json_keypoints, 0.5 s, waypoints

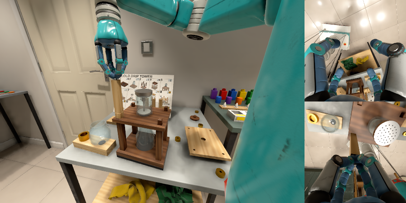R 415 -236 307, -9 5 -100, -98 16 9, 0, tips 0 -5 121, 4 0 123, 0 6 123, -8 0 123. L 307 320 378, 1 0 -100, 63 77 0, 77, tips 0 45 123, 45 0 123, 0 -46 123, -46 0 123. Base. Head -50 20. Camera 136 -71 334, 61 -72 -34, -77 -64 0
{"right": {"points": [425.5, -242.4, 426.4, 425.1, -238.0, 306.0, 405.5, -234.7, 307.9], "thumb": [0.0, -4.9, 121.2], "index": [4.2, 0.0, 122.5], "middle": [0.0, 6.4, 122.8], "ring": [-7.5, 0.0, 122.6]}, "left": {"points": [306.2, 319.8, 498.3, 337.7, 357.4, 378.4, 275.9, 281.9, 378.2], "thumb": [0.0, 45.4, 122.7], "index": [45.0, 0.0, 122.7], "middle": [0.0, -45.5, 122.8], "ring": [-46.1, 0.0, 123.3]}, "base": [0.0, 0.0, 0.000], "head": [-0.871, 0.348]}

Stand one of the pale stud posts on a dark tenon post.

{"right": {"points": [425.5, -242.6, 425.0, 428.0, -238.7, 304.3, 402.1, -234.4, 306.8], "thumb": [0.0, -9.9, 121.1], "index": [8.7, 0.0, 122.6], "middle": [0.0, 11.3, 123.1], "ring": [-12.4, 0.0, 122.8]}, "left": {"points": [306.4, 319.7, 498.3, 338.0, 357.4, 378.4, 276.1, 281.8, 378.1], "thumb": [0.0, 45.3, 122.7], "index": [45.3, 0.0, 122.5], "middle": [0.0, -46.1, 122.7], "ring": [-46.0, 0.0, 123.4]}}
